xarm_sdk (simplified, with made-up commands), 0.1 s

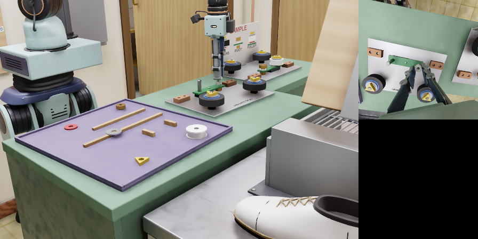R 472 349 69, 1 0 -100, -42 91 0, 21. Base. Camera 1318 -659 417, -67 65 -36, 71 71 -4
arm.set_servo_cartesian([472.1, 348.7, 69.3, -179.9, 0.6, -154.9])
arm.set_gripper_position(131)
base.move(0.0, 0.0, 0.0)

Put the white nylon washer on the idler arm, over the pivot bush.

arm.set_servo_cartesian([472.1, 348.6, 64.0, -179.9, 0.6, -154.9])
arm.set_gripper_position(108)
